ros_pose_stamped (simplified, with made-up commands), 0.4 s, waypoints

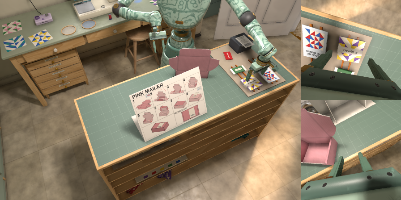R 481 -72 130, 61 27 -74, 40 -92 -1, 45. L 544 552 97, -1 -1 -100, 67 -75 0, 110. Base. Camera 1644 224 1220, -56 -18 -81, -26 96 -4
right_pose: {position: {x: 0.4812, y: -0.0716, z: 0.1302}, orientation: {x: -0.914, y: -0.191, z: -0.349, w: 0.076}}
right_gripper: {position: 0.0450}
left_pose: {position: {x: 0.5437, y: 0.5521, z: 0.0971}, orientation: {x: 0.934, y: 0.356, z: -0.006, w: 0.001}}
left_gripper: {position: 0.1099}
base: {forward: 0.0000, left: 0.0000, turn_left: 0.000}

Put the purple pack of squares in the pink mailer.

right_pose: {position: {x: 0.4808, y: -0.0716, z: 0.1304}, orientation: {x: -0.914, y: -0.191, z: -0.349, w: 0.076}}
left_pose: {position: {x: 0.5412, y: 0.5540, z: 0.0268}, orientation: {x: 0.925, y: 0.381, z: -0.004, w: -0.004}}
base: {forward: -0.0001, left: -0.0001, turn_left: 0.000}
